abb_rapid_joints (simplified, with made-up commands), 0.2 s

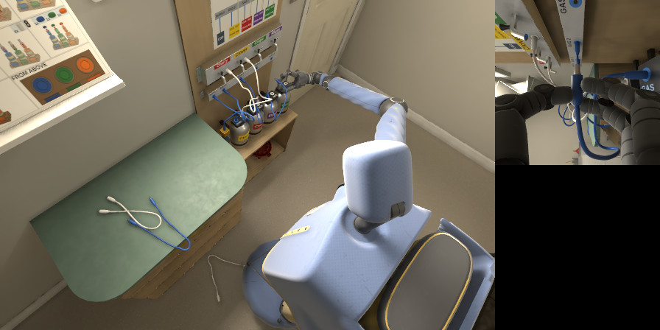R joints 34 71 -53 66 3 70 -106, 815 -652 895, 51 86 2, -5 5 -100, 7, tips 0 -17 158, 15 14 161, -15 12 160. Torso joints 640. Base. Camera 151 317 1950, 32 -36 -88, -69 -72 5
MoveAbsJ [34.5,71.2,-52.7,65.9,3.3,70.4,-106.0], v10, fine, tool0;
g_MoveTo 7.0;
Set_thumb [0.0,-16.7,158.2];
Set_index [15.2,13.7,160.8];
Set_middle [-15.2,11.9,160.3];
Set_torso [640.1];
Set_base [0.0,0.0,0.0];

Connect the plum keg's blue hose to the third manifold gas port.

MoveAbsJ [42.8,66.6,-55.6,60.5,-8.3,69.4,-113.8], v300, fine, tool0;
g_MoveTo 0.0;
Set_thumb [0.0,1.0,147.2];
Set_index [15.2,-2.1,152.3];
Set_middle [-15.2,-3.1,151.8];
